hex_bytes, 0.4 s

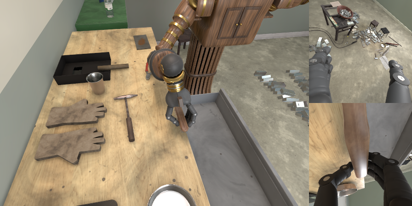R 117 525 358, 24 90 -35, 97 -20 16, 22, tips 0 -21 144, 23 14 146, 0 19 146, -23 21 146. L 1126 160 690, 63 63 -45, -47 -15 -87, 126, tips 0 76 145, 23 -74 147, 0 -74 147, -23 -74 147. Camera 745, 1 76 65, 100 -1 0

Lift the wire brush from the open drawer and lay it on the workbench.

9906386E787F829805F188008008008008008008008008008008008007FA7E27F28058007FD000800800800800800800800800800800800800
